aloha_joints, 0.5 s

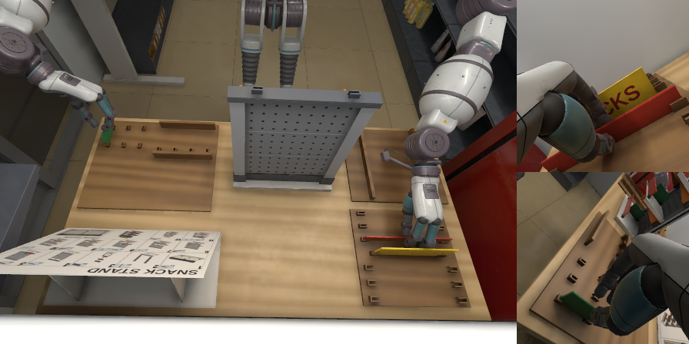R joints 43 78 -48 88 122 -63 -104, 569 -534 948, 26 3 -96, -1 100 3, 15, tips 22 40 153, 30 76 155, 6 76 155. L joints 70 51 -85 79 -6 -28 92, 879 363 901, 49 0 -87, -87 1 -49, 13, tips 22 -41 154, 30 -75 155, 6 -74 155. Torso joints 557. Base. Camera 1081 -80 1639, -46 3 -89, -1 100 4
[1.218, 0.890, -1.490, 1.384, -0.100, -0.490, 1.601, 0.11, 0.022, -0.041, 0.154, 0.030, -0.075, 0.155, 0.006, -0.074, 0.155, 0.754, 1.359, -0.840, 1.534, 2.129, -1.099, -1.811, 0.13, 0.022, 0.040, 0.153, 0.030, 0.076, 0.155, 0.006, 0.076, 0.155, 0.557, 0.000, 0.000, 0.000]

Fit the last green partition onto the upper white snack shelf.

[1.340, 0.877, -1.626, 1.363, 0.169, -0.486, 1.450, 0.01, 0.022, -0.047, 0.154, 0.030, -0.069, 0.155, 0.006, -0.068, 0.155, 0.754, 1.358, -0.841, 1.533, 2.129, -1.099, -1.812, 0.13, 0.022, 0.040, 0.153, 0.030, 0.076, 0.155, 0.006, 0.076, 0.155, 0.557, 0.000, 0.000, 0.000]
